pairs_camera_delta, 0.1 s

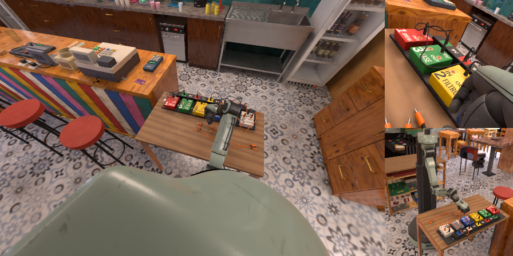R 101 -60 884, -22 58 78, -22 -81 54, 11, tips 22 35 128, 23 78 130, 8 52 90, -14 48 80. Base. Head 38 57. Camera 772, 0 -55 -84

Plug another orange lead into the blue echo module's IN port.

position x=-15 y=+9 z=+15 rotation rx=+0.0 ry=-0.8 rz=+1.2 grip=+1 thumb thumb_x=+0 thumb_y=+0 thumb_z=+0 index index_x=+0 index_y=+0 index_z=+0 middle middle_x=-1 middle_y=+0 middle_z=+0 ring ring_x=+0 ring_y=+1 ring_z=-1 | base forward=+0 left=+0 turn_left=+0.0 | head pan=-0.1 tilt=+0.0
